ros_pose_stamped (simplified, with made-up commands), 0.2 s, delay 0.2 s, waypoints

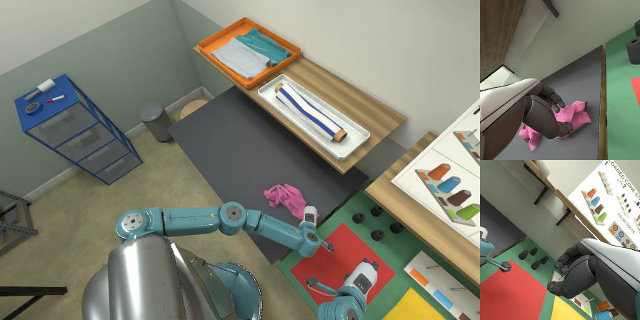R 526 -244 283, 26 0 -97, 97 0 26, 30, tips 15 25 124, 21 69 126, 4 69 125. L 602 -10 63, 18 16 -97, -72 -65 -24, 33, tips 15 -23 124, 21 -71 125, 4 -71 125. Base. Camera 300 -132 1073, 21 47 -86, 79 -59 -13
right_pose: {position: {x: 0.5260, y: -0.2435, z: 0.2830}, orientation: {x: 0.701, y: 0.701, z: 0.092, w: 0.092}}
right_gripper: {position: 0.0296}
right_thumb: {thumb_x: 0.0148, thumb_y: 0.0245, thumb_z: 0.1242}
right_index: {index_x: 0.0210, index_y: 0.0691, index_z: 0.1256}
right_middle: {middle_x: 0.0041, middle_y: 0.0692, middle_z: 0.1254}
left_pose: {position: {x: 0.6017, y: -0.0096, z: 0.0626}, orientation: {x: -0.906, y: 0.405, z: -0.049, w: 0.110}}
left_gripper: {position: 0.0325}
left_thumb: {thumb_x: 0.0146, thumb_y: -0.0232, thumb_z: 0.1243}
left_index: {index_x: 0.0211, index_y: -0.0706, index_z: 0.1253}
left_middle: {middle_x: 0.0039, middle_y: -0.0709, middle_z: 0.1253}
base: {forward: 0.0000, left: 0.0000, turn_left: 0.000}

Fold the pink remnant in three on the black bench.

right_pose: {position: {x: 0.5261, y: -0.2432, z: 0.2825}, orientation: {x: 0.701, y: 0.702, z: 0.088, w: 0.088}}
right_thumb: {thumb_x: 0.0149, thumb_y: 0.0243, thumb_z: 0.1242}
right_index: {index_x: 0.0210, index_y: 0.0688, index_z: 0.1255}
right_middle: {middle_x: 0.0041, middle_y: 0.0692, middle_z: 0.1253}
left_pose: {position: {x: 0.6028, y: -0.0095, z: 0.0595}, orientation: {x: -0.908, y: 0.406, z: -0.044, w: 0.098}}
left_gripper: {position: 0.0374}
left_thumb: {thumb_x: 0.0146, thumb_y: -0.0207, thumb_z: 0.1243}
left_index: {index_x: 0.0211, index_y: -0.0731, index_z: 0.1253}
left_middle: {middle_x: 0.0039, middle_y: -0.0733, middle_z: 0.1253}
base: {forward: 0.0002, left: 0.0000, turn_left: 0.000}
